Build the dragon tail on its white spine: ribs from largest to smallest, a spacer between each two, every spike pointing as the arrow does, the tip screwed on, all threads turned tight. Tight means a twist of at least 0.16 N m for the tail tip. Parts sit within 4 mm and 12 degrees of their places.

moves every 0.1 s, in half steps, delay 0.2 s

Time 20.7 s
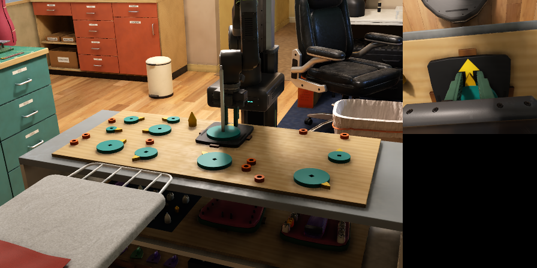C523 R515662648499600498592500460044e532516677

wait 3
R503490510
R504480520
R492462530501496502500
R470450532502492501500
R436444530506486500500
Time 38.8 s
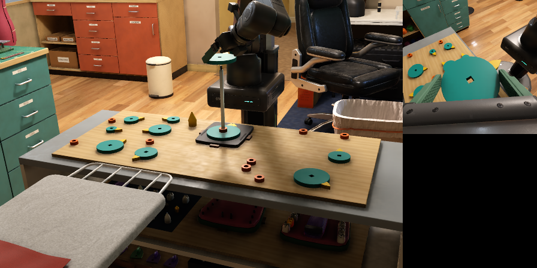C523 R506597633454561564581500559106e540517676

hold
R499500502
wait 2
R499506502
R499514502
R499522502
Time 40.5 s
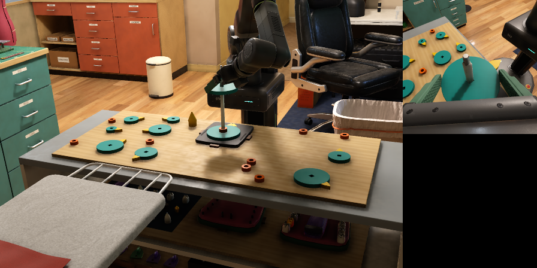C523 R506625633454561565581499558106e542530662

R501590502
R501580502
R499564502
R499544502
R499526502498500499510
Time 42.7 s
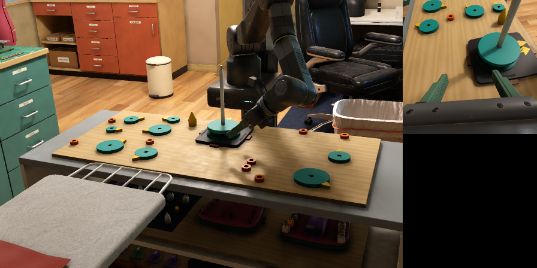C523 R517649597432566533543498590061e556553647

R549512385497448503500
R548510389497450505500
R546510396497452505500
R537508414497460505500
R526508434497468505500
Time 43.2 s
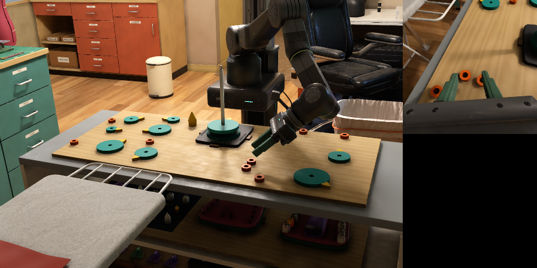C523 R529652566423564498497500600044e564567643

R512510457499480504500
R501512477499488502500
hold
hold
R499498502
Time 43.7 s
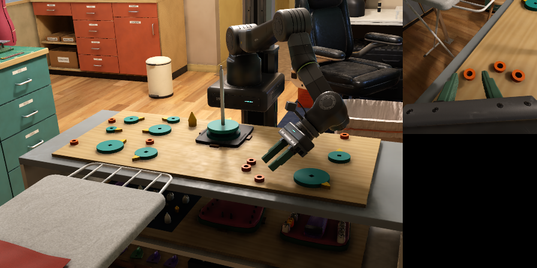C523 R534655552423561482477500597044e565573641

hold
R496500501
R490508501
R483516499
R474526497
R472530496
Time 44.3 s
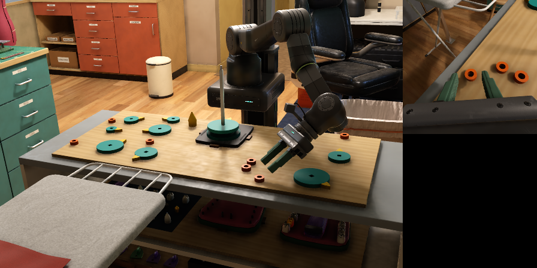C523 R532656552423561481476500597044e564575640

R476526497
R485516498
R492506500
hold
hold
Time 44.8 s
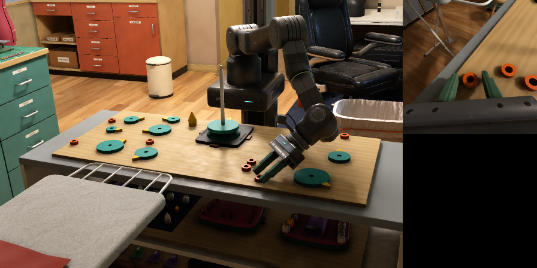C523 R527663551423561481477500597044e561579638

R499498502500500500460
R499498502500500500460
R497498503500500500460
hold
R499498502500500500460
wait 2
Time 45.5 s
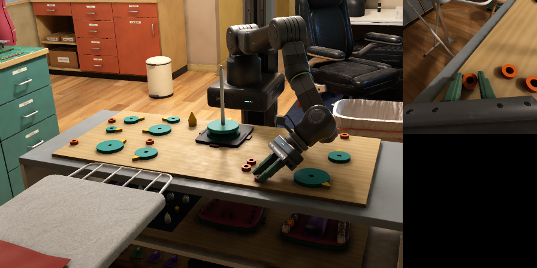C523 R526663551423561482477500597026e561579638

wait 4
R499484502
R499468504
R494442516
R489424534500502500500
R481412560
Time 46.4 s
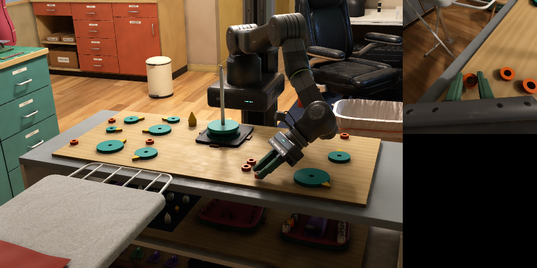C523 R526657552423561481476500597026e561573640

R476412580
R475412589502502499500
R475414589
R475416589
R473416592
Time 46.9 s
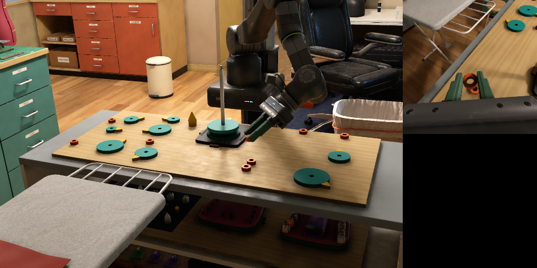C523 R521634571423562482477499597026e557543654

R473416592
R473418592
R473418592
R473418592
R472420594499500502500
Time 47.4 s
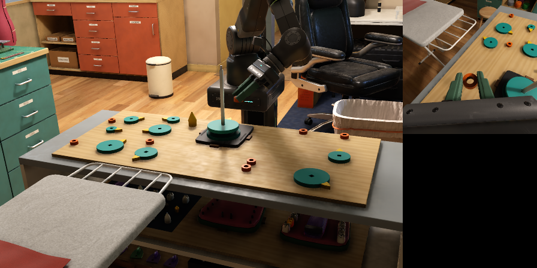C523 R515612595423562483477499597026e551519676

R472424594
R471438598
R471456598
R474480587500500500500
R481500568
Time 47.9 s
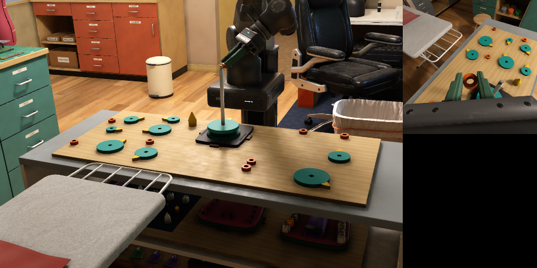C523 R508595621423561482477500597026e544503702

R490512543502500499500
R494516521
R498512507
hold
hold
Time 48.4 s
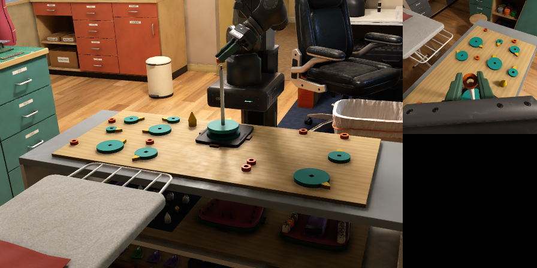C523 R505597631423561482477499597026e542501709

hold
R498506501
R498514501
R500522500
R501524502
R499526502
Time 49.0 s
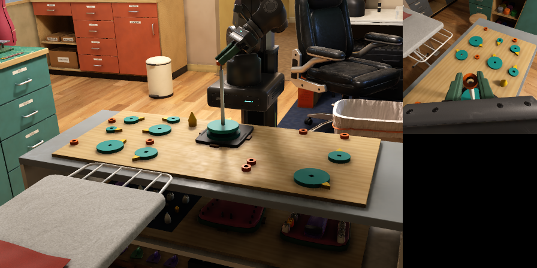C523 R505600631423561482477499597026e543501706

R499530502
R498546501
R498566501
R498580501
R501586502
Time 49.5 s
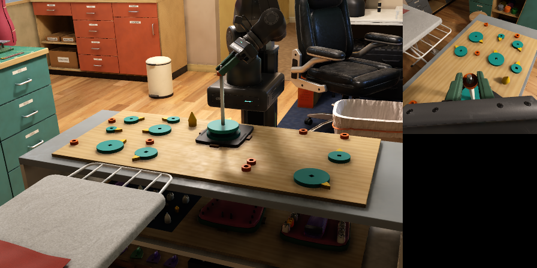C523 R505612631423561482477499597026e544505697

R501590502
R499590502
R499590502
R501588502
R501576502
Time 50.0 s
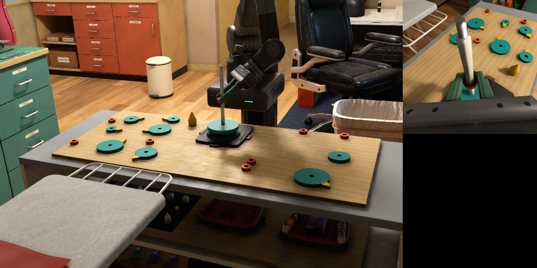C523 R505636631423561482477499597026e547517677

R499562502
R499542502
R499524502499500498518
R499510502
R499504502
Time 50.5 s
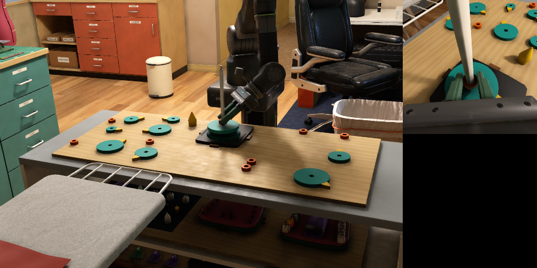C523 R505650631423561482477499597026e548527665

R501500502
hold
hold
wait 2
R507490504500500500540
R520480504500498500540
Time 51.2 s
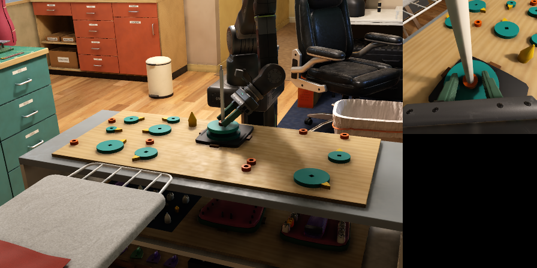C523 R505651631423561482477500597044e548528665

R542470494500494500540
R560470476500490500540
R574480447500482500540
R580494419500474500540
R580506405500470500500
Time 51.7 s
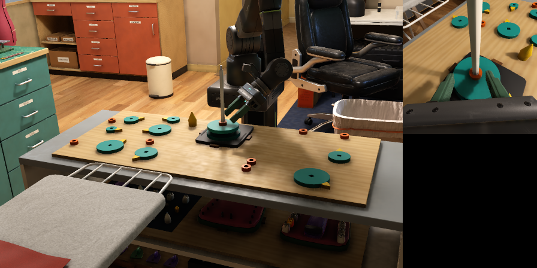C523 R515645627424561478471499596080e556524670

R578510399500468500500
R575510396499468498500
R573510397499468498500
R573512397499468498500
R575512396499468498500
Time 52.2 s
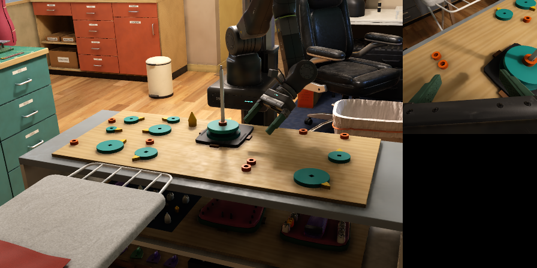C523 R536647600433562458446499584110e563532665

R577512393498466501500
R575512396498466501500
R573510401498468499500
R568508406498470499500
R556510421499474498500
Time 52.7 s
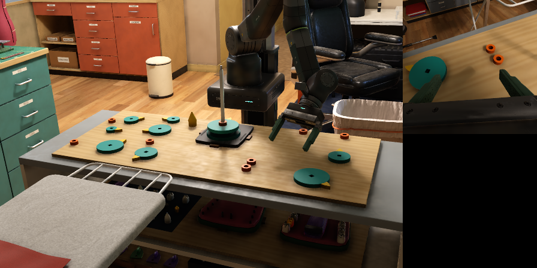C523 R556651572448562441424499565110e568544657

R542512437499480498500
R521510458498488499500
R507510475498494499500
R499506490500496500500
R499500498500498500500
